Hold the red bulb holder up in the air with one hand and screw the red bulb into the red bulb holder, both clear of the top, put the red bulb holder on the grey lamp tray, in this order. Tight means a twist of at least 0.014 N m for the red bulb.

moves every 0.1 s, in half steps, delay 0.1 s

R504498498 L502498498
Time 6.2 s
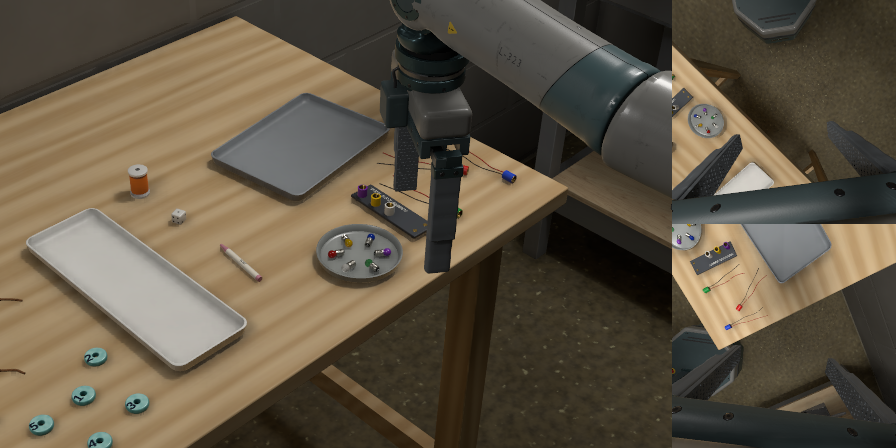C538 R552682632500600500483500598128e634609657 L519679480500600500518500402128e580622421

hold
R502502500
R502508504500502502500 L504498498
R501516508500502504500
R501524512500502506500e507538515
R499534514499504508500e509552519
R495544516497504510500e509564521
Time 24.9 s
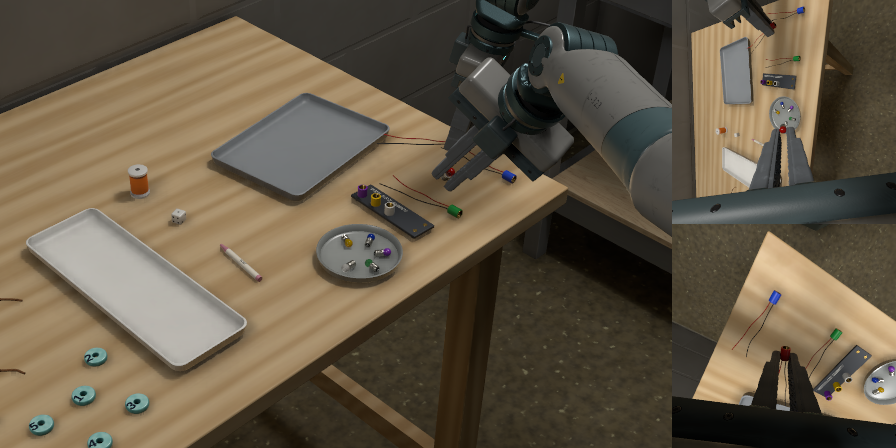C538 R540725588485599500457494410013e608669649 L530694523463582544572555458009e580630412

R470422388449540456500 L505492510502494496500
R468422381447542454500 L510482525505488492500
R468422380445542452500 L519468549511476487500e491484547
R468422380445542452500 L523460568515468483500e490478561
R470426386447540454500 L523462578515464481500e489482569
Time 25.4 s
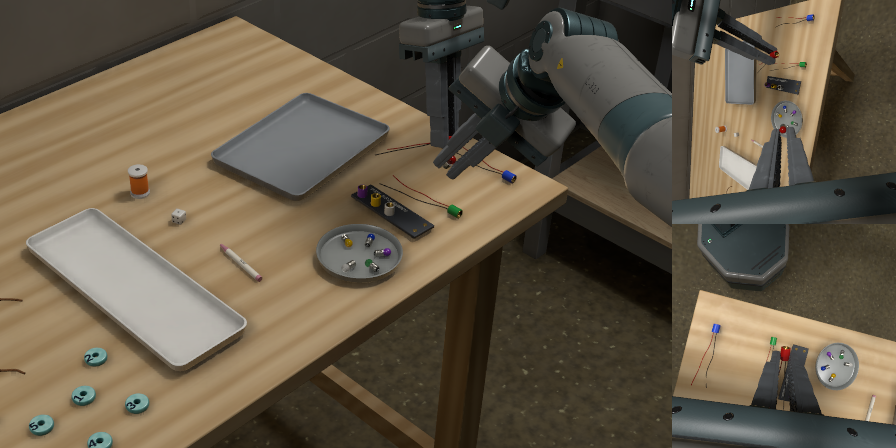C538 R534712568510595469433484428013e595672639 L531691528463582544578553466009e580629415

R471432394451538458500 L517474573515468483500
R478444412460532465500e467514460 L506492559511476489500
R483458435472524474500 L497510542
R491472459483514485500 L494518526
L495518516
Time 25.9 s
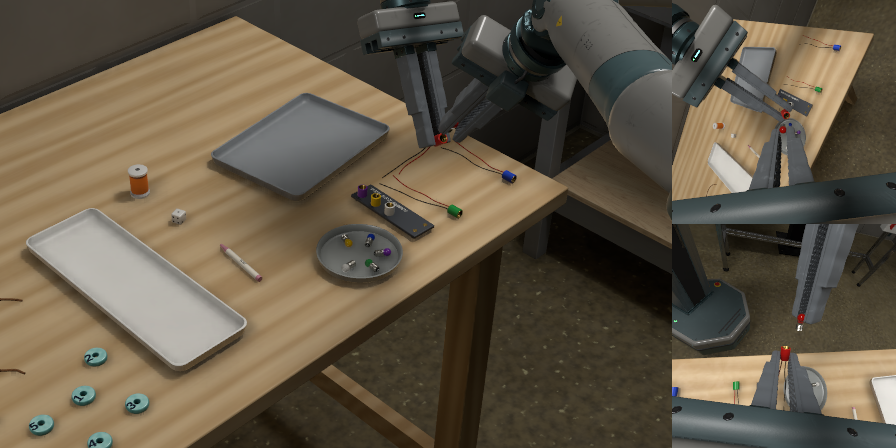C538 R529700549522577440414486451013e585676628 L532689541463582544587547485009e577628429

hold
hold
hold
hold
L502500498504500502500
L502502496510500505500
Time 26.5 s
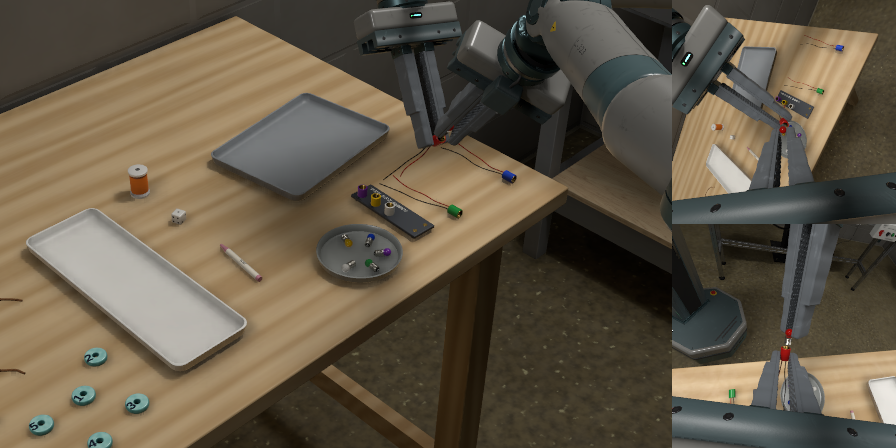C538 R529699548522576439413486452013e585676628 L532690542463582544587548485009e577629429

L504506496516502507500
L504506494521502510500
L504508496521504512500
L502506496521504512500e503560458
L502506500515504509500e500560474
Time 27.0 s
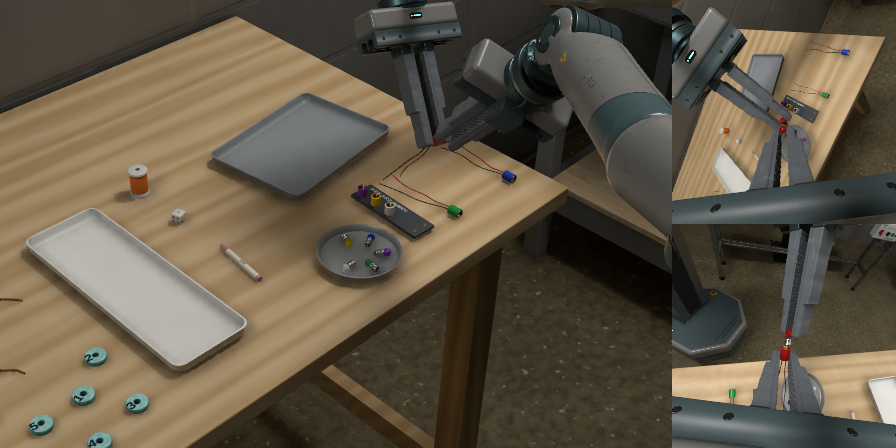C538 R529699548522576439413486452013e585676628 L532692541459574553584554490009e577635423

L502506502e499558486
L500504504e498544498
Re496504496 L500506504e500542504
L500504502502498502500e500538504
L500502502500502506500e500536506
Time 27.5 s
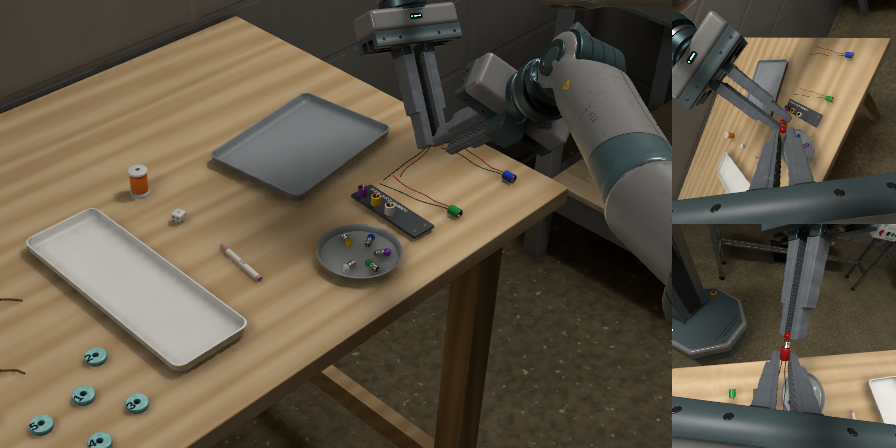C538 R529699548522576439413486452013e585676628 L531693542458570557582557491009e577645420

L500498502484526525500e500504502
L498494502467554548500
L496492502453576565500
L496492504447586572500e501418510
L498490504445588574500
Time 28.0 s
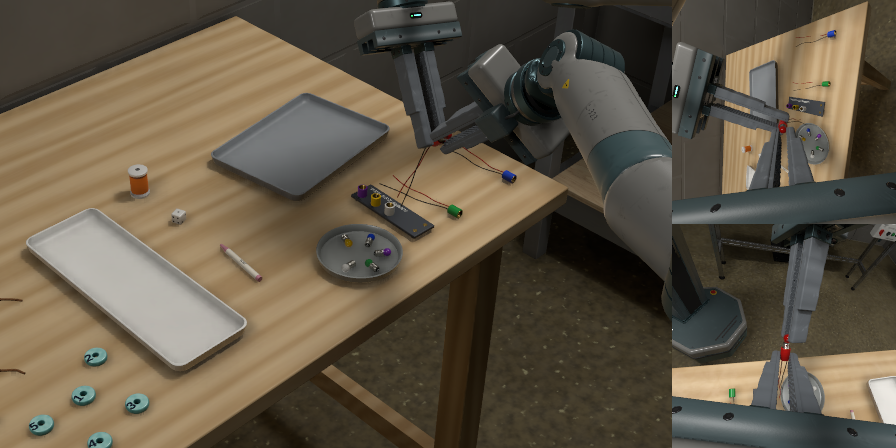C538 R529699548522576439414486452013e585675628 L530693543456569558559570460009e577644421

L498490504445588574500
L502488506445588576500
L504490506443590576500e508418531
L506492506443590576500e512412533
L506494506443590576500e513412541
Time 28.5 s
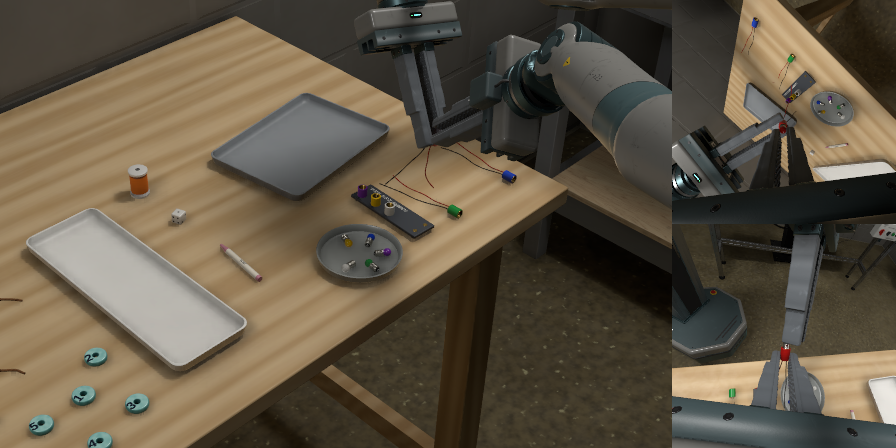C538 R528699548521576438413485452013e585676628 L530692544456569557476552418009e579623425

R504498500500500500500 L504498498502498498500
hold
R500498496
hold
hold
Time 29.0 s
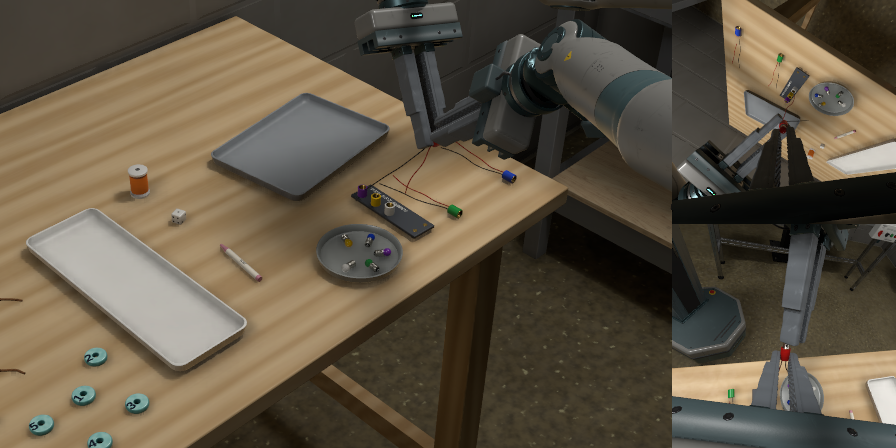C538 R529699548522576438414486452013e585676628 L530692544456569558475552418009e579623425

hold
hold
hold
L502498498
hold
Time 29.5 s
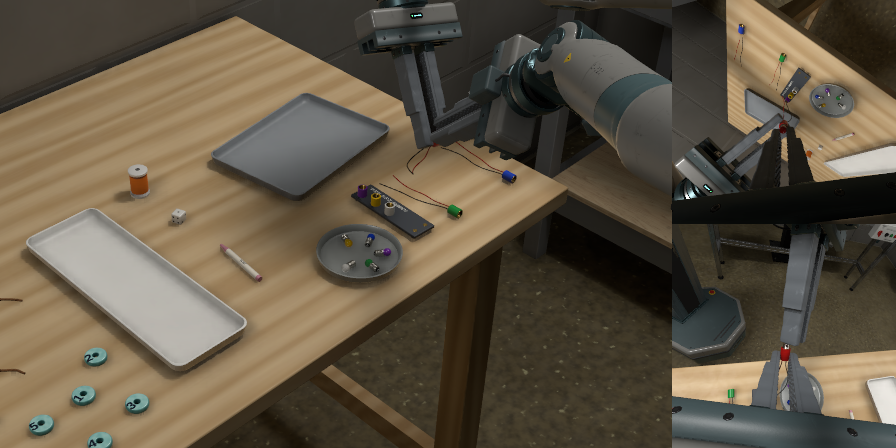C538 R529699548522575438413485452013e585676628 L530692544456569558477554419009e579625425

hold
hold
hold
hold
hold
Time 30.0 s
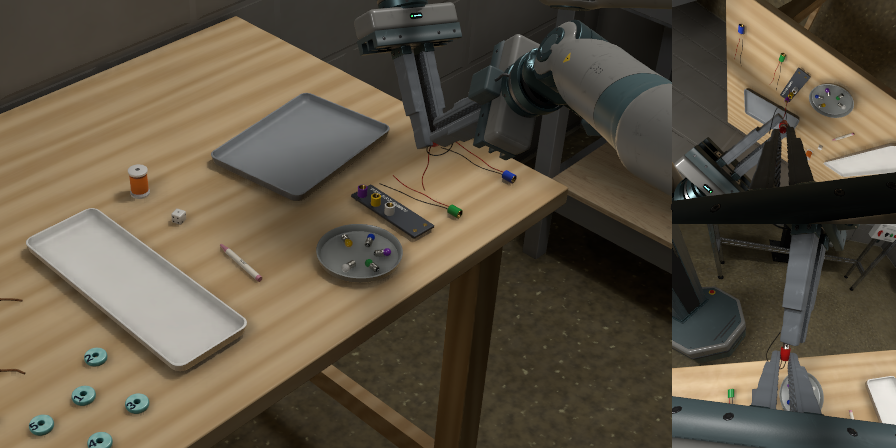C538 R528699548522576438413485452013e585676628 L530692544456569558477553419009e579624425

hold
hold
hold
hold
hold
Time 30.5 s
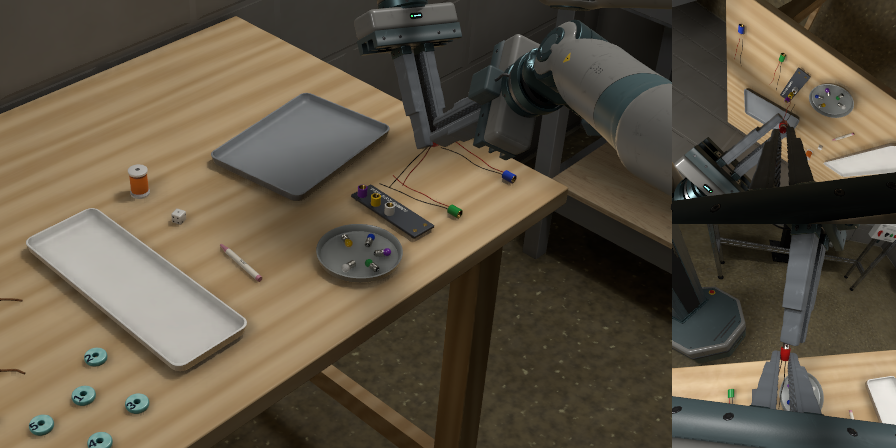C538 R528699548522576438413486452013e585676628 L530692544456569558477553419009e579624425

hold
hold
hold
hold
hold
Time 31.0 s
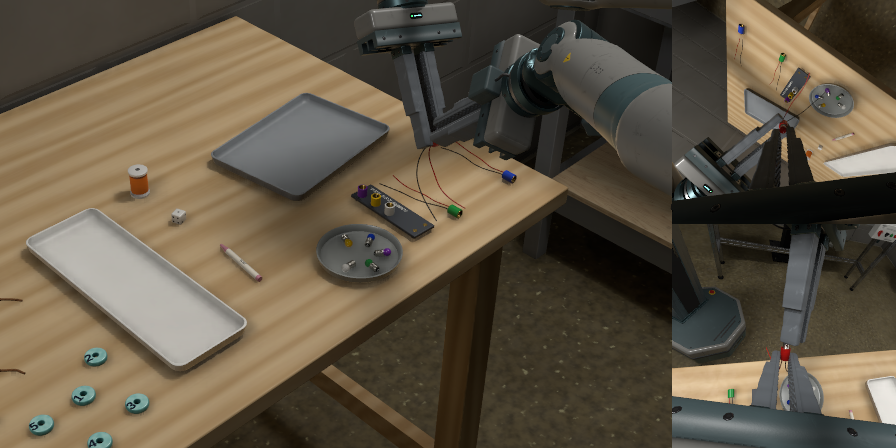C538 R528699548522576438413486452013e585676628 L530692544456569558477553419009e579624425

hold
hold
hold
hold
hold
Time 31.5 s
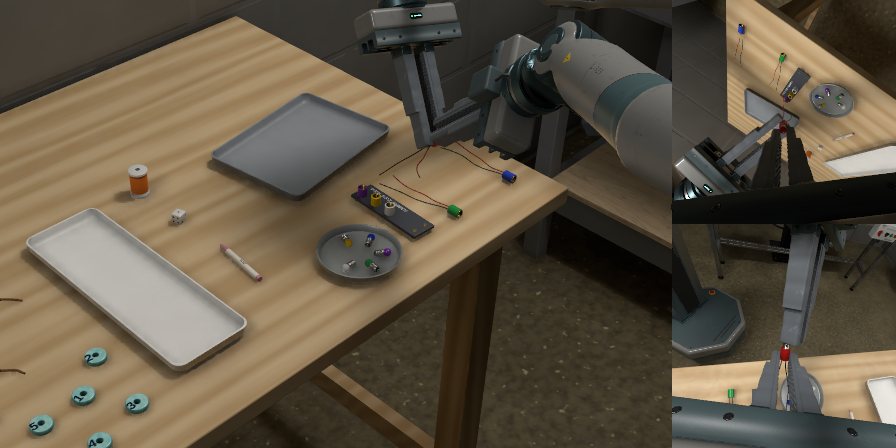C538 R528699548522576438413485452013e585676628 L530692544456569558477553419009e579624425

hold
hold
hold
hold
hold
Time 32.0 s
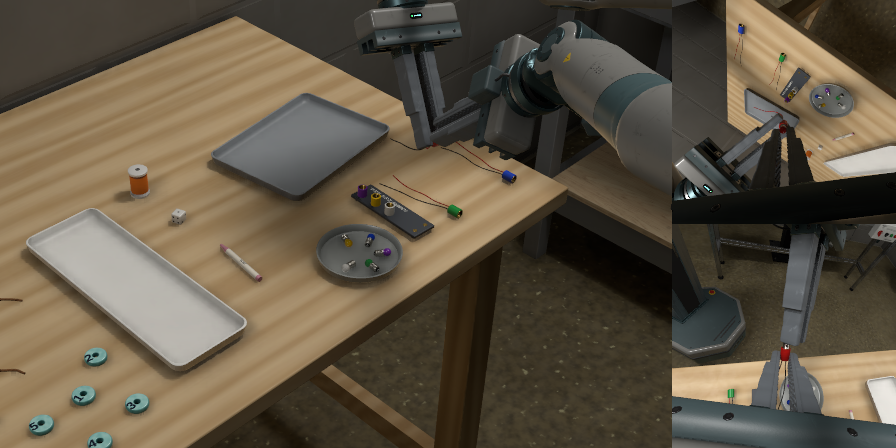C538 R528699548522576438413486452013e585676628 L530692544456569558477553419009e579624425

hold
hold
hold
hold
hold
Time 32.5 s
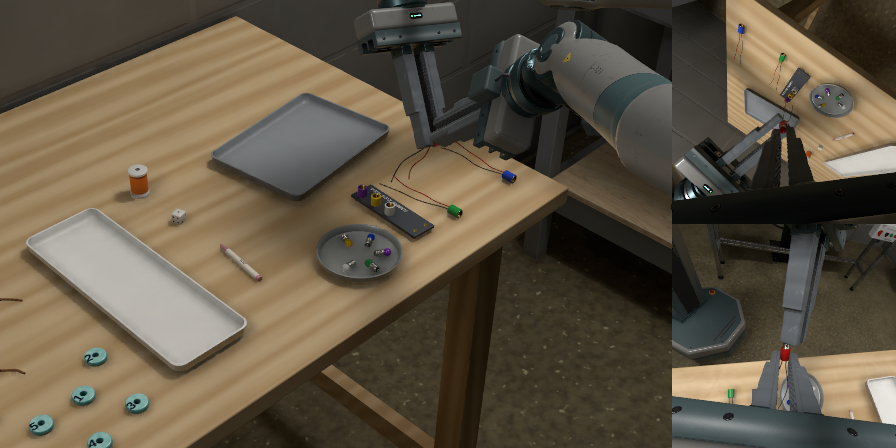C538 R528699548522576438413486452013e585676628 L530692544456569558477553419009e579624425

hold
hold
hold
hold
hold
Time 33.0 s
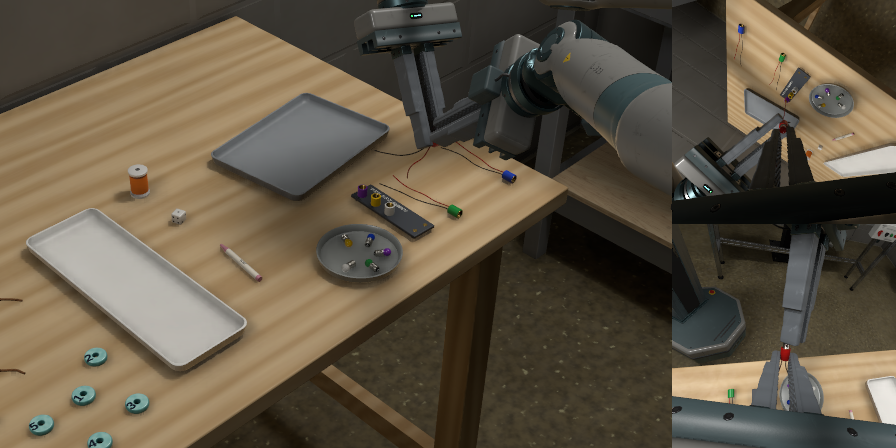C538 R528699548522576438413486452013e585676628 L530692544456569558477553419009e579624425

hold
hold
hold
hold
hold
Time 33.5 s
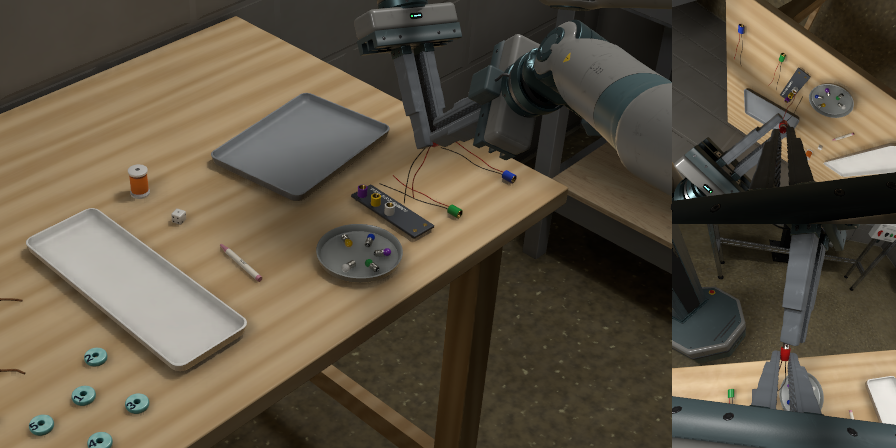C538 R528699548522576438413486452013e585676628 L530692544456569558477553419009e579624425

hold
hold
hold
hold
hold
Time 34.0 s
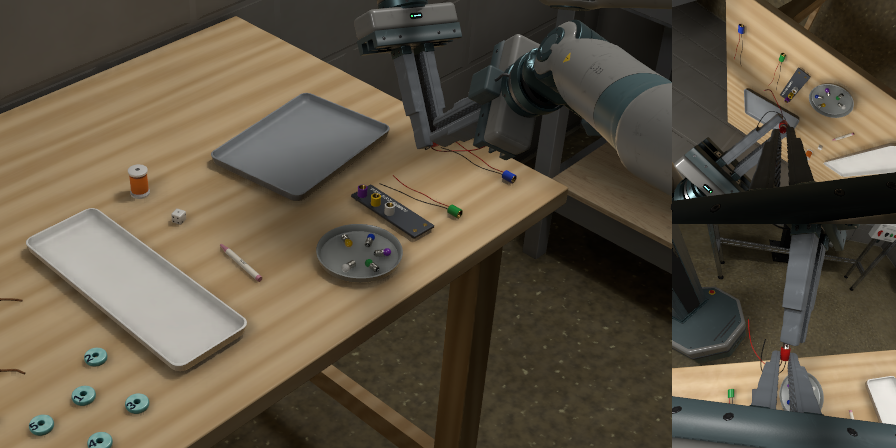C538 R528699548522576438413486452013e585676628 L530692544456569558477553419009e579624425

hold
hold
hold
hold
hold
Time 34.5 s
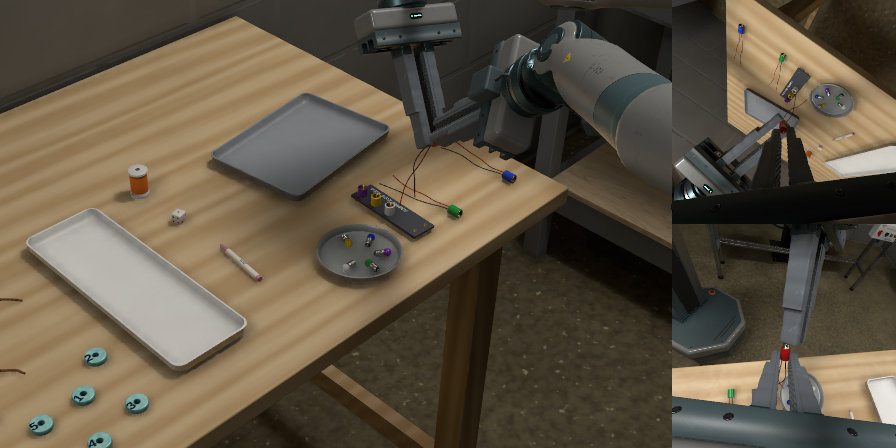C538 R528699548522576438413486452013e585676628 L530692544456569558477553419009e579624425

hold
hold
hold
hold
hold
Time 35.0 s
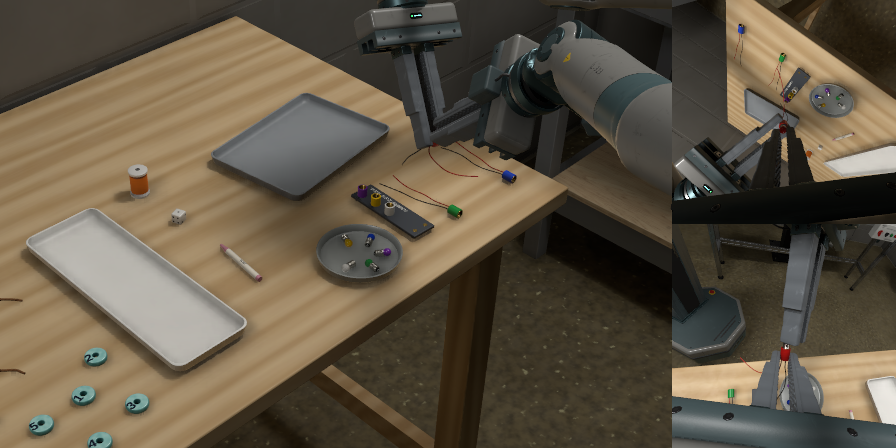C538 R528699548522576438413486452013e585676628 L530692544456569558477553419009e579624425

hold
hold
hold
hold
hold
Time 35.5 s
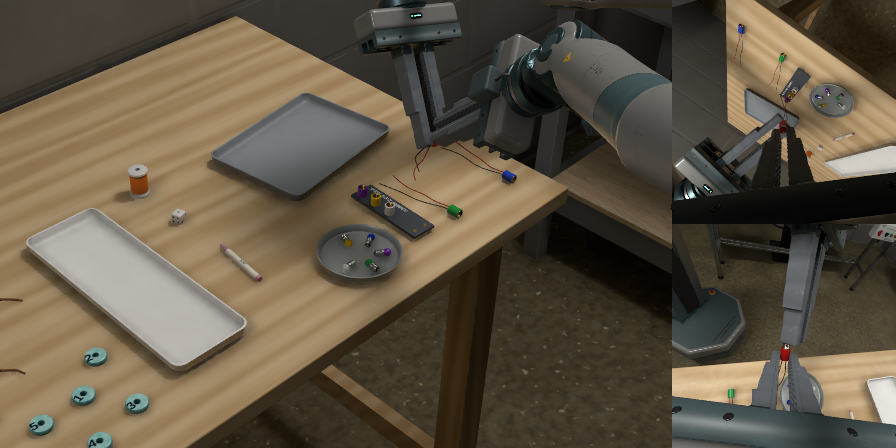C538 R528699548522576438413486452013e585676628 L530692544456569558477553419009e579624425

hold
hold
hold
hold
hold
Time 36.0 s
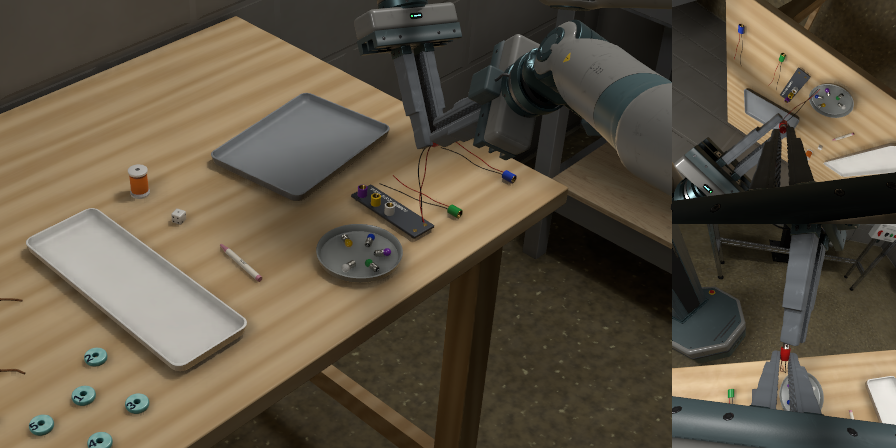C538 R528699548522576438413486452013e585676628 L530692544456569558477553419009e579624425

hold
hold
hold
hold
hold
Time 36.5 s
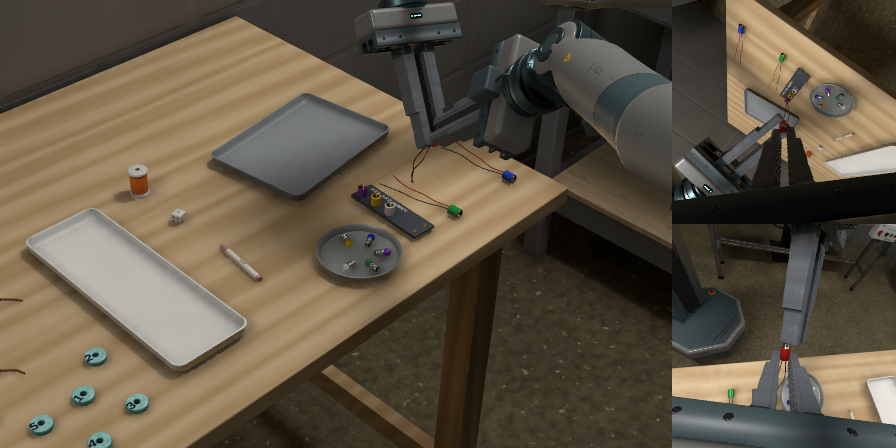C538 R528699548522576438413486452013e585676628 L530692544456569558477553419009e579624425

hold
hold
hold
hold
hold
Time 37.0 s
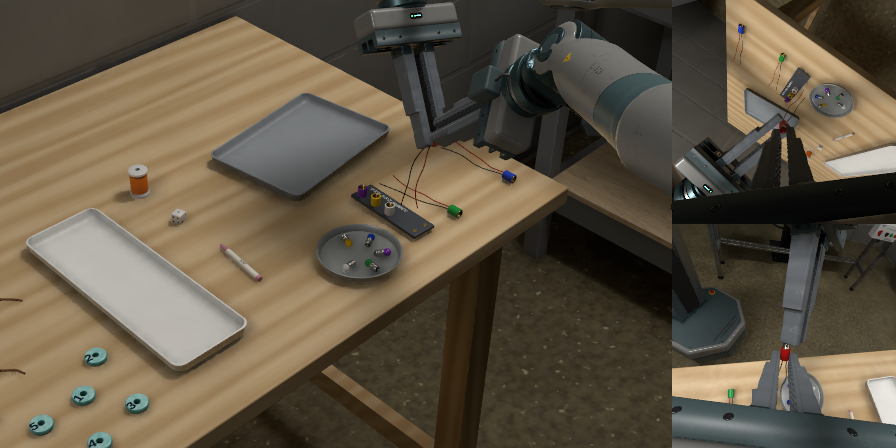C538 R528699548522576438413486452013e585676628 L530692544456569558477553419009e579624425

hold
hold
hold
hold
hold
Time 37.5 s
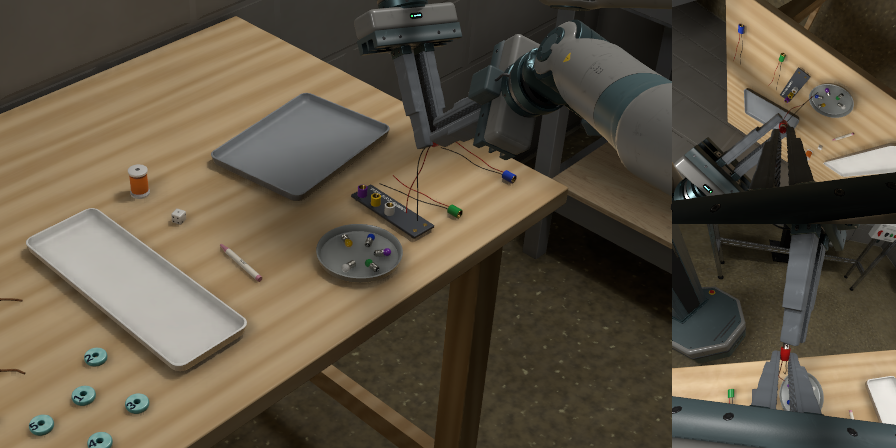C538 R528699548522576438413486452013e585676628 L530692544456569558477553419009e579624425

hold
hold
hold
hold
hold
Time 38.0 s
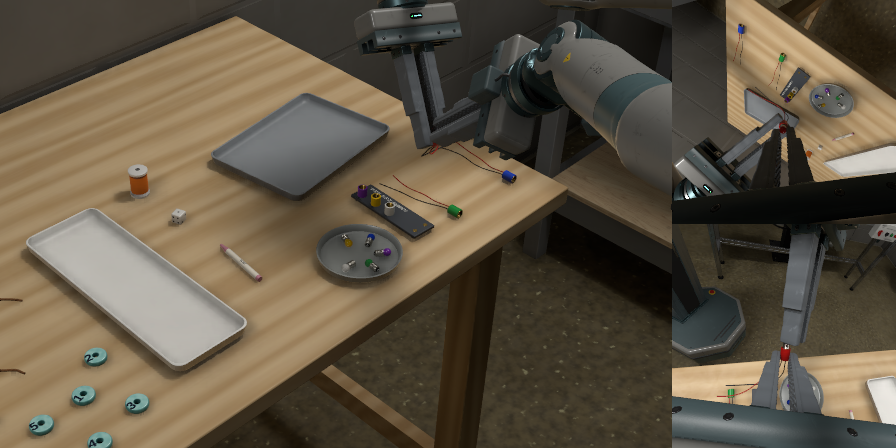C538 R528699548522576438413486452013e585676628 L530692544456569558477553419009e579624425

hold
hold
hold
hold
hold
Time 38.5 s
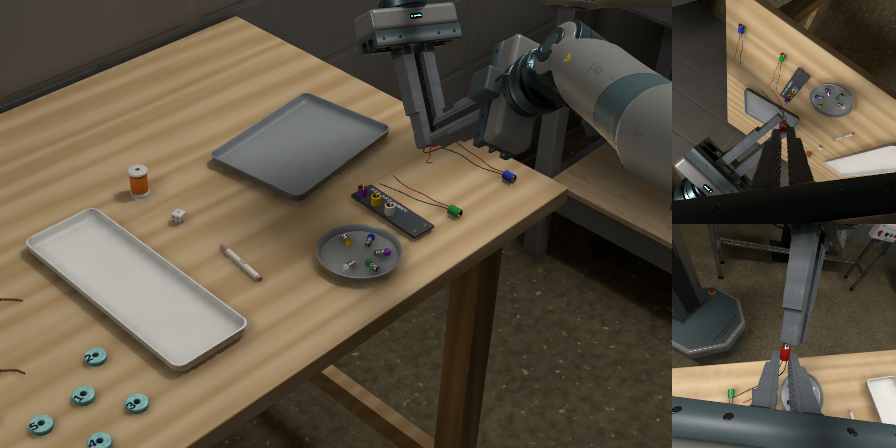C538 R528699548522576438413486452013e585676628 L530692544456569558477553419009e579624425

hold
hold
hold
hold
hold
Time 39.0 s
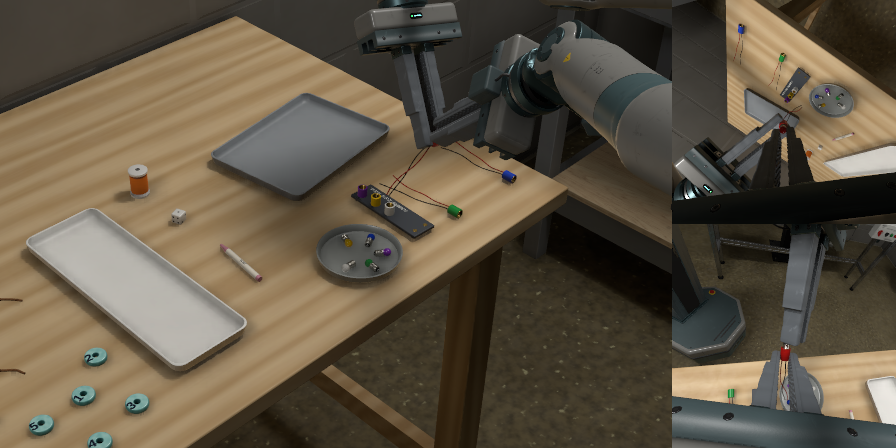C538 R528699548522576438413486452013e585676628 L530692544456569558477553419009e579624425

hold
hold
L504496500482528523500e505468514
L506496504467554546500
L508494507451576565500
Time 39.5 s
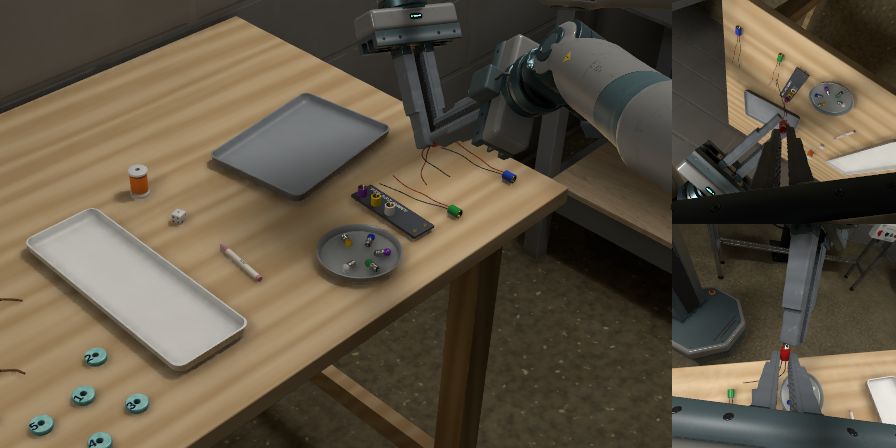C538 R528699548522576438413486452013e585676628 L530692544456569558469549418009e579624425

L510494507447584570500e519416545
L512496507445586572500e522414552
L512498505445588572500e526414556
L512498503445588572500e528420560
L512500503445588572500e530422562
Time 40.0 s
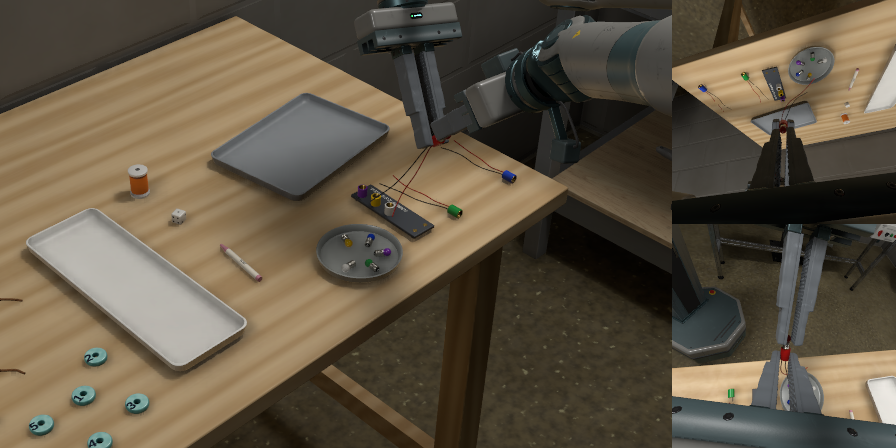C538 R529699548522576438413486452013e585676628 L531691546456569558416493446009e582608433

L512502501445586574500e532430564
L512502499445586574500e530440564
L512504499445586574500
L510504497445588572500
L510504495445588572500
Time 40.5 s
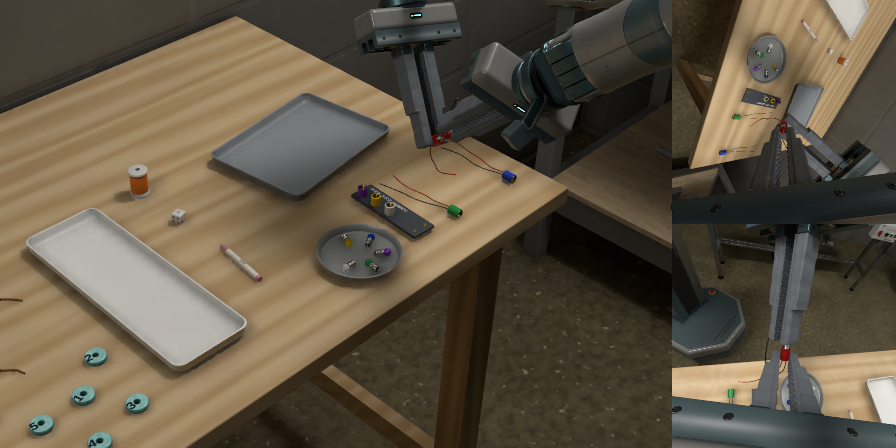C538 R528699548522576438414485452013e585676628 L533692546456569558421439512009e588594444

L508506495445588572500
L509506493445586572500
L507506492445586572500
L505504492445586572500
L503504492447586574500
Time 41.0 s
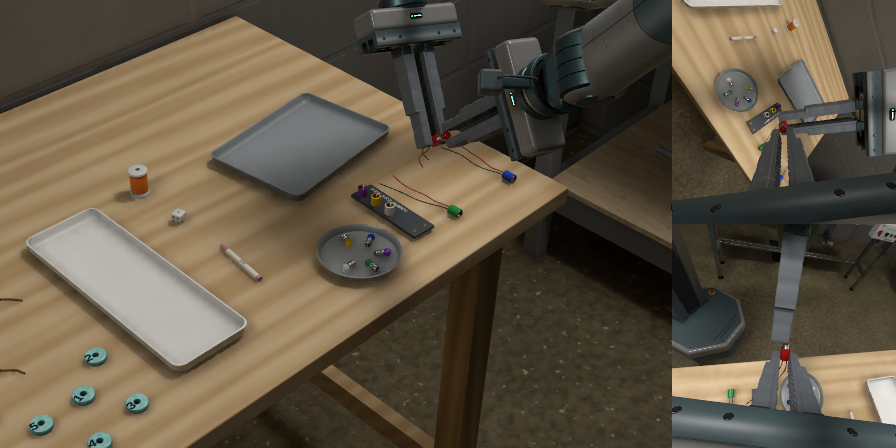C538 R528699548522576438413485452013e585676628 L534694545456569557491433574009e593587453

L501504490447588574500
L499502490447588572500
L499502490445586572500
L497500492445586572500
L497500492445586572500
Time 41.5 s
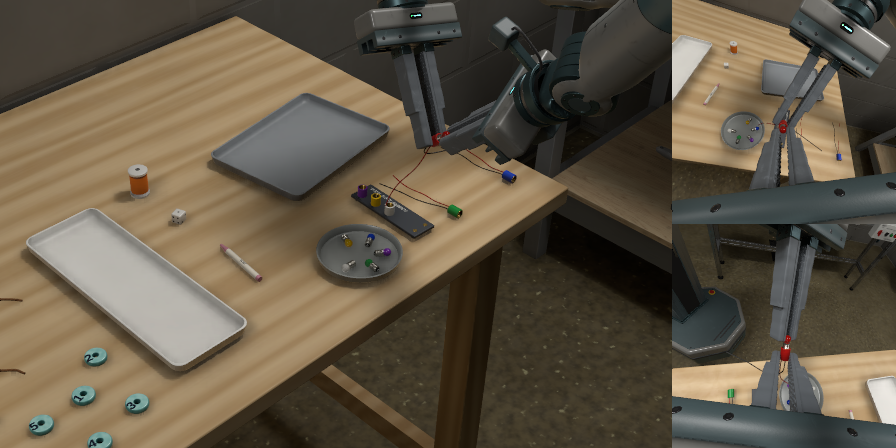C538 R528699548522576438413486452013e585676628 L533695544456569558557472577009e594585456

L494498494445588572500
L494496494445588572500
L494496494449582569500
L496496496462560552500
L500496498480534529511
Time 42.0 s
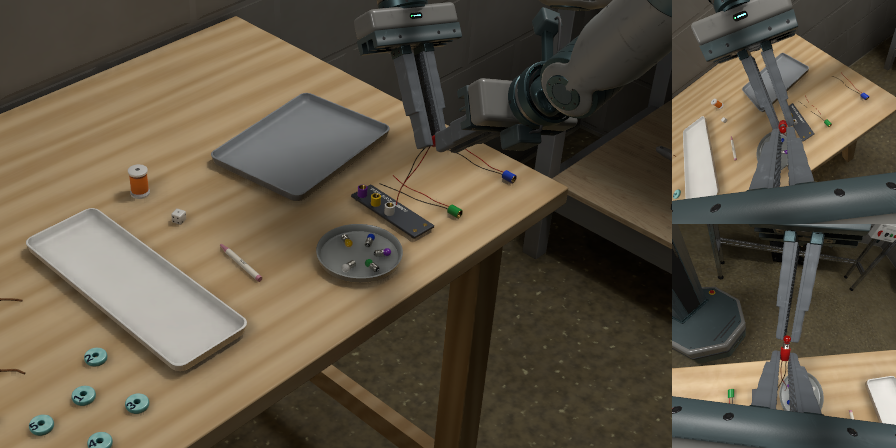C538 R528699548522576438413486452013e585676628 L532695543457569557590532529009e597583460

hold
hold
hold
L502498498502498500500
L504494506507488492500
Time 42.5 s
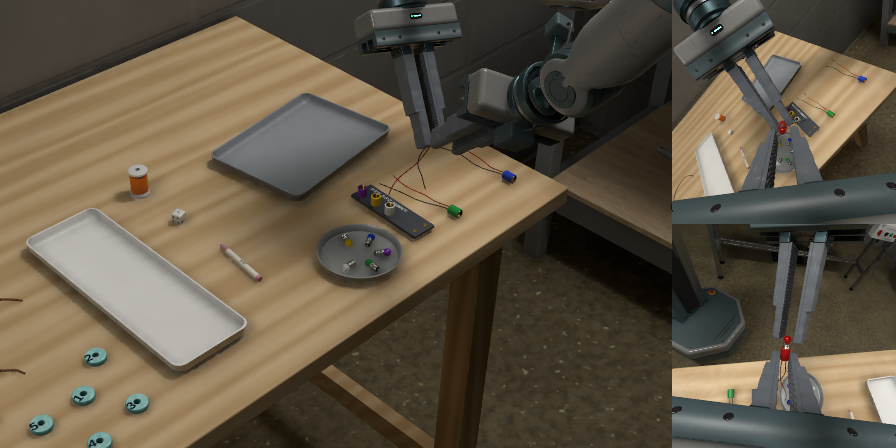C538 R528699548522576438413486452013e585676628 L532694543457569558589541518020e597583461

L503490512515474479500
L503490514533448456500
L503492508549424435500
L502496502560406422500
L502496498564398414500
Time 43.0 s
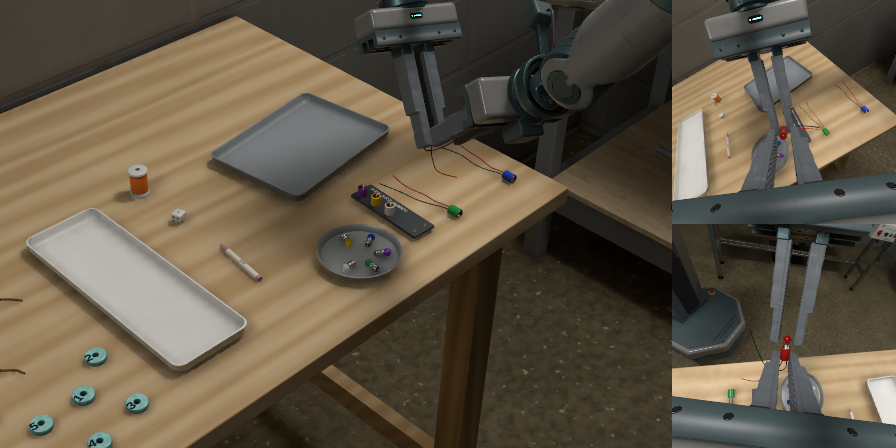C538 R528699548522575438413485452013e585676628 L532693545456569557586513550020e597583461

L502496498566394412500
L504498498566394412500
L504498498566394412500
L502498498566394412500
L502498498566394412500
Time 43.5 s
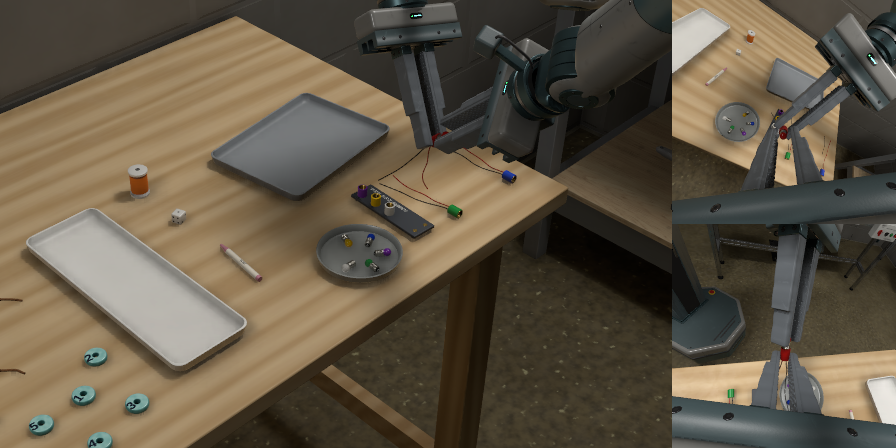C538 R528699548522576438413486452013e585676628 L532693545456569557518445581020e594586455

L502498498566394412500
L502498498566394412500
L504498498568394413500
L502498498568394413500e469548450
L502498496566396412500
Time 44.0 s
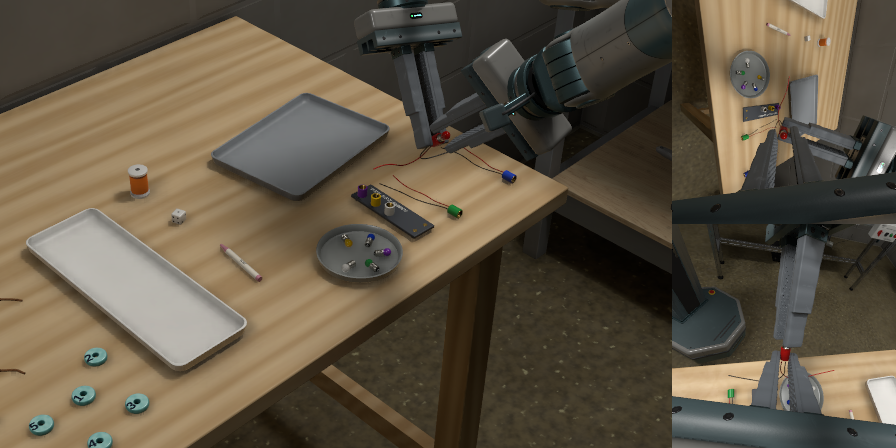C538 R528699548522576438413486452013e585676628 L532693545456569557432433529020e590591447

L502498496566396412500
L504498498566396410500
L504500498566394410500
L502500498566394412500
L502500496566394412500e470614444
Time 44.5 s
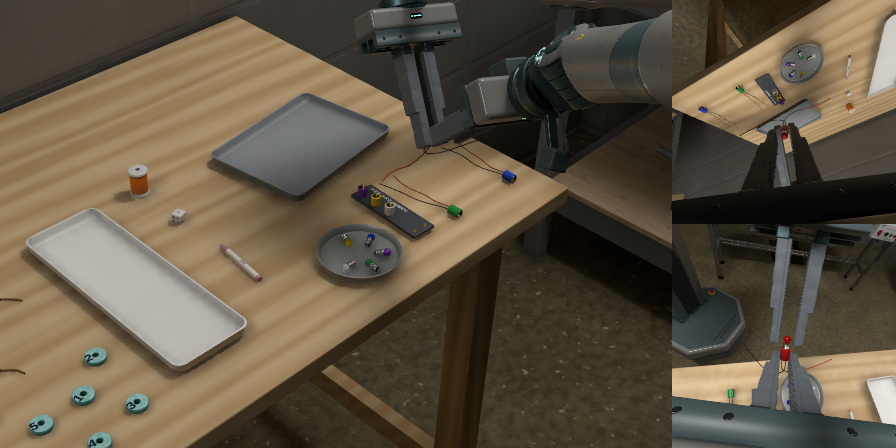C538 R528699548522576438413485452013e585676628 L532693545456569557416491447020e583605434

L502498496568394413500
L504498498568394413500e481610461
L502498498568394413500
L502498498568394413500e487606481
L502498498568394413500
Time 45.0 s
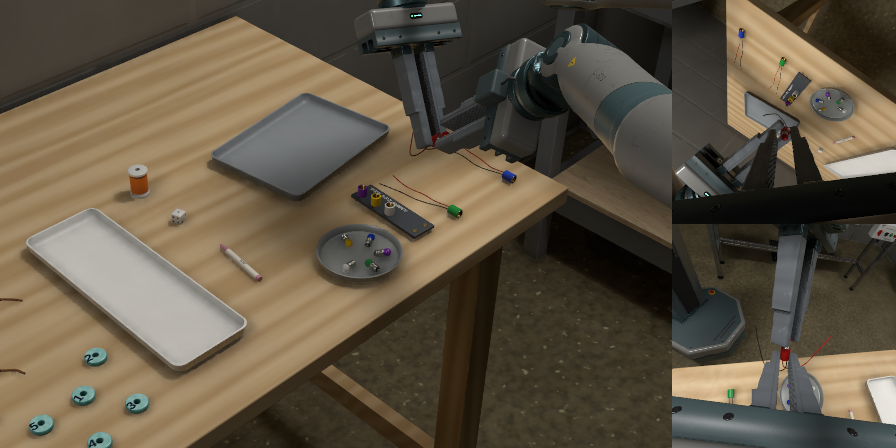C538 R528699548522575438413485452013e585676628 L532693545456569557496562422020e578632424

L502498498568394413500e495600492
L502498498564400416500
L502498498546426439500
L502498498526458466500
hold
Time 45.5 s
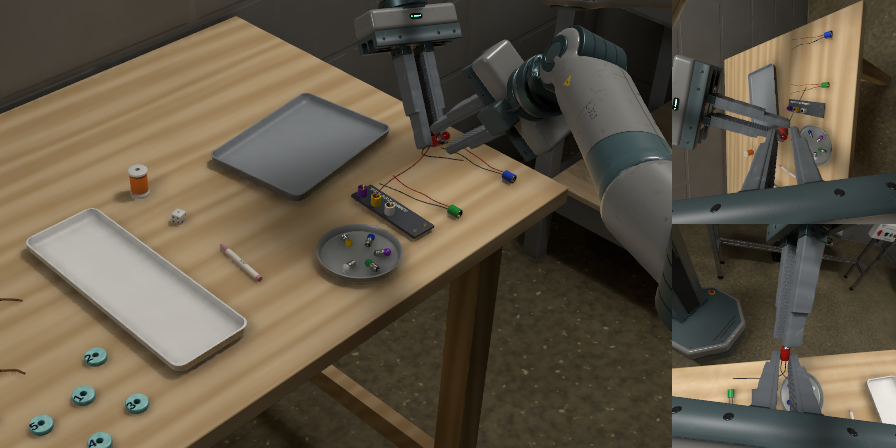C538 R528699548522576438413486452013e585676628 L532693545456569557564569466020e577646422

hold
hold
hold
hold
hold
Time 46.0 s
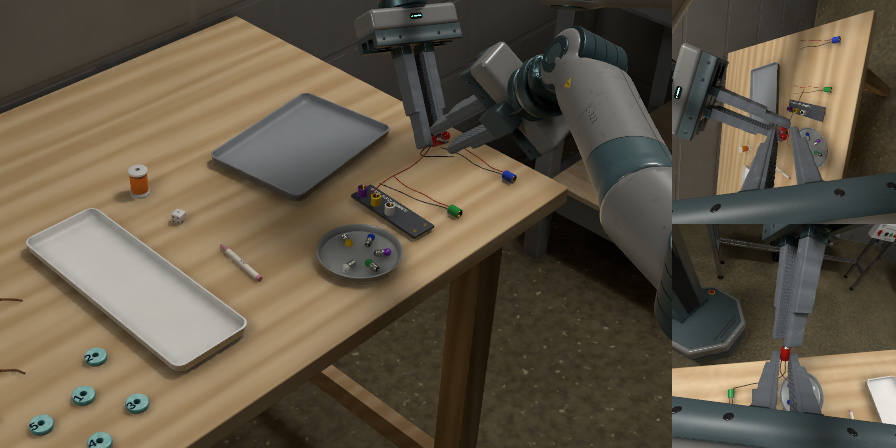C538 R528699548522576438413486452013e585676628 L532693545456569557568567470020e577648422

hold
hold
hold
hold
hold
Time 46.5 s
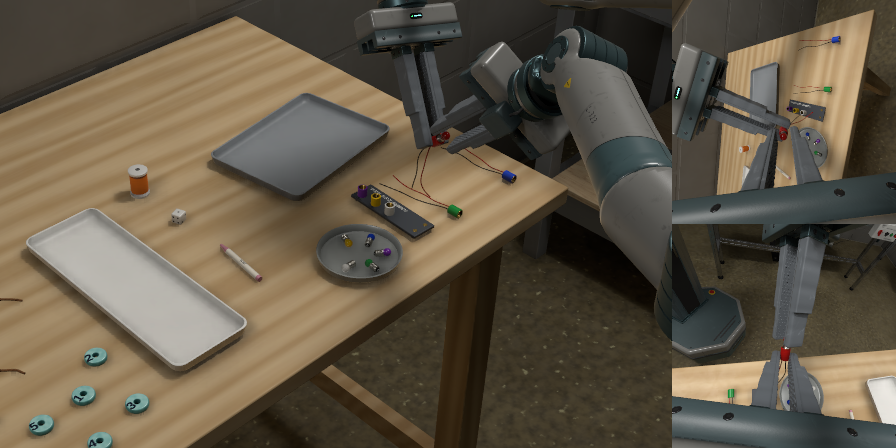C538 R528699548522576438413486452013e585676628 L532693545456569557568567470020e577648422

hold
hold
hold
hold
hold
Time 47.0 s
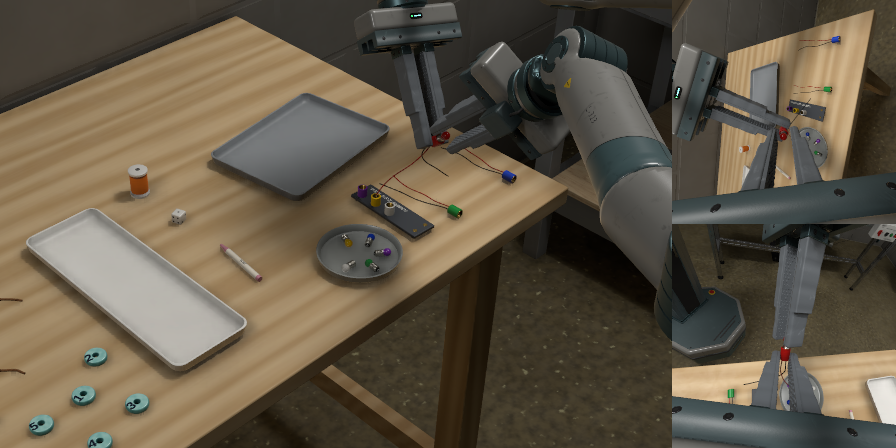C538 R528699548522576438413486452013e585676628 L532693545456569557568567470020e577648422

hold
hold
hold
hold
hold
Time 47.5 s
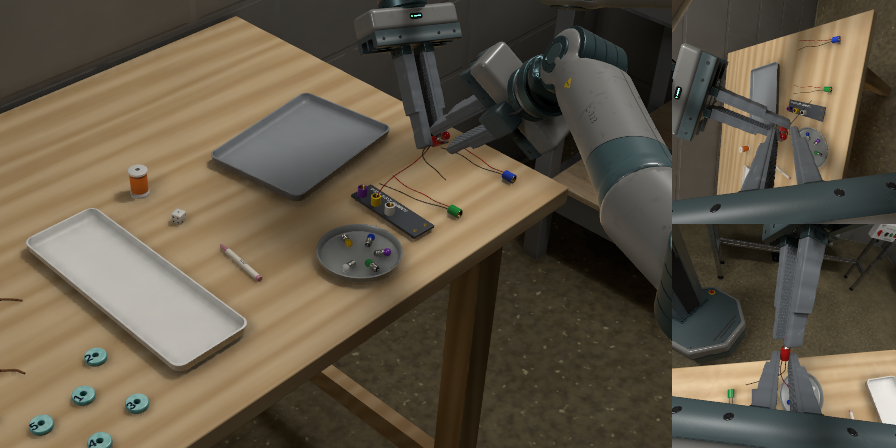C538 R528699548522576438413486452013e585676628 L532693545456569557568567470020e577648422

hold
hold
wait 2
L502496498504494496500
L502496496507490492488
L502496496507490492500
